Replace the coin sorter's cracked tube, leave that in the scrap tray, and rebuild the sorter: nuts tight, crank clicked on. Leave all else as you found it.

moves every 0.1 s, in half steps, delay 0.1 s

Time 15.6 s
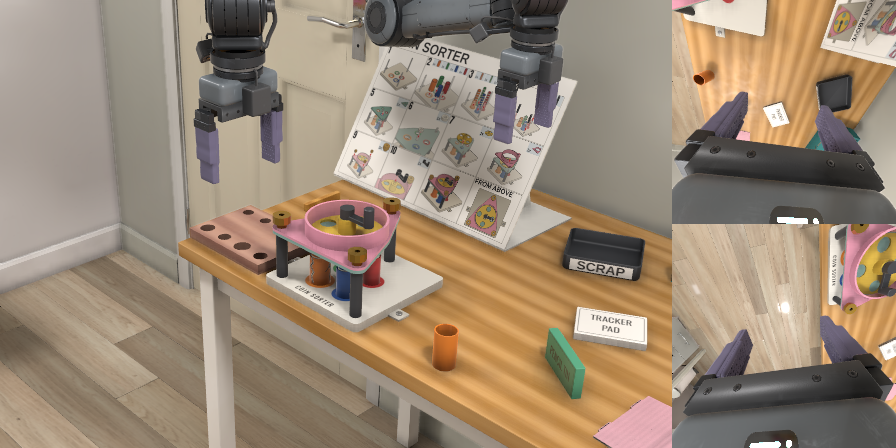C526 R473622542500600500572500569094e405525547 L577626591500600500572500570094e532600663

hold
R500494500 L500494500
R500480500e500482500 L500480500e500482500
R500464500e500464500 L500464500e500464500
R501454498e500456500 L501454498e500456500
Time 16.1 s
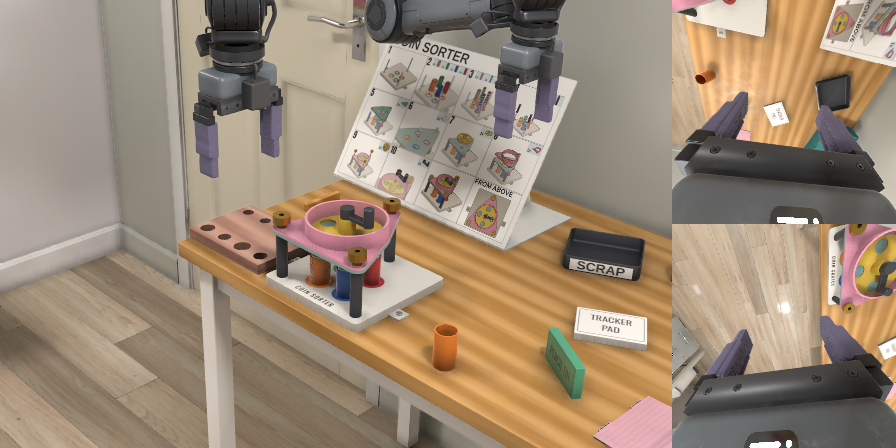C526 R473617542500600500572500569094e405521547 L577621591500600500572500570094e532596662

R500458500e500458500 L500458500e500458500
R500466500e502462499 L500466500e501460502
R500480500e502474499 L500480500e501474502
hold
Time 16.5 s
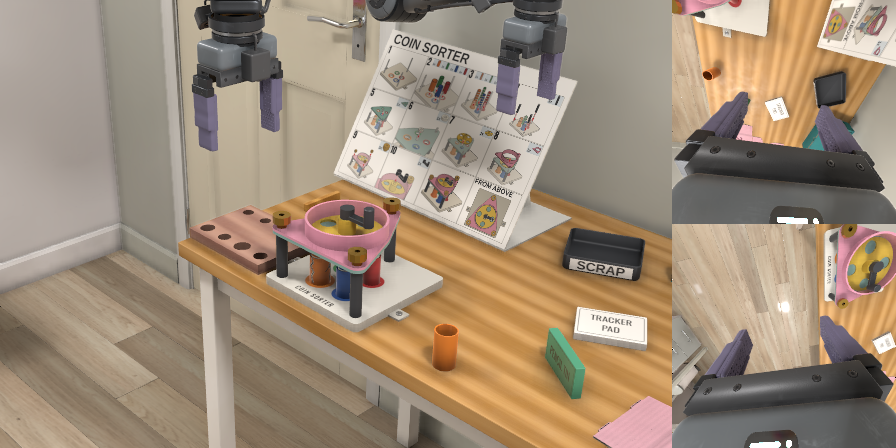C526 R473610542500600500572500570094e405513547 L577613591500600500572500570094e532588663

hold
hold
hold
L500500500
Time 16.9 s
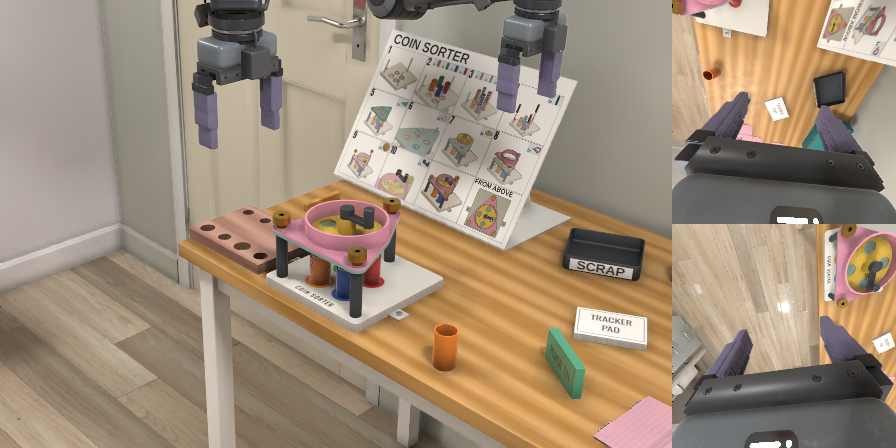C526 R473610542500600500572500569094e405513547 L577614591500600500572500570094e532588663

L502498499
L504488493496504495500
R500500500 L511470480490512488500
L518450468486520479500
L521428457481526470500
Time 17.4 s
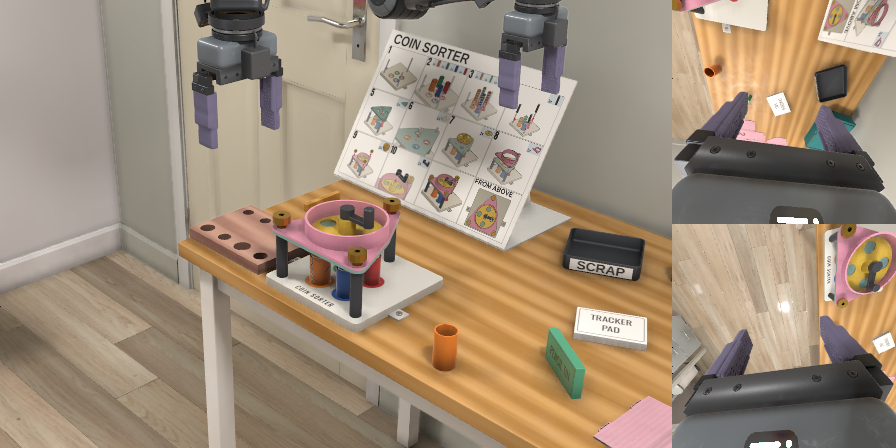C526 R473610542500600500572500569094e405513547 L579609588506600495576498565094e534587662

L518408447477534463500
L512390438475544455500
L503380437477554448500
L489384441482560445500
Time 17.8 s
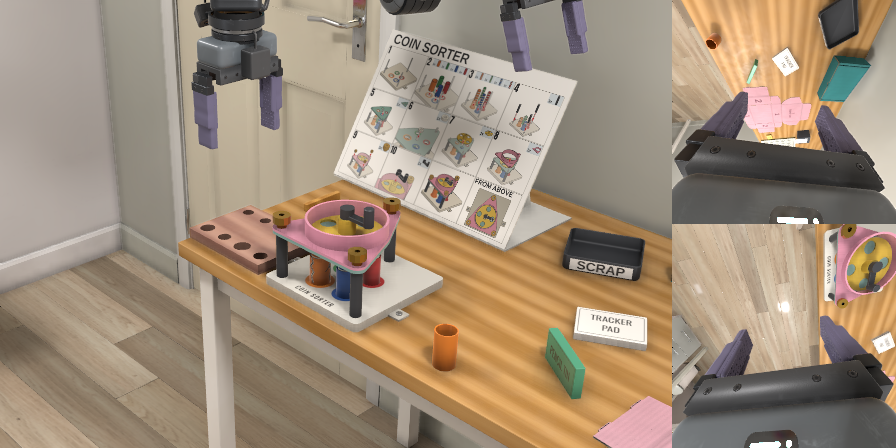C526 R473610542500600500572500569094e405513547 L582587575532591473589481542094e540583661

L480402450493566440500
L470430461504570434500e547490520
L468460469514570434500e550492531
L467488478525570435500e549494534
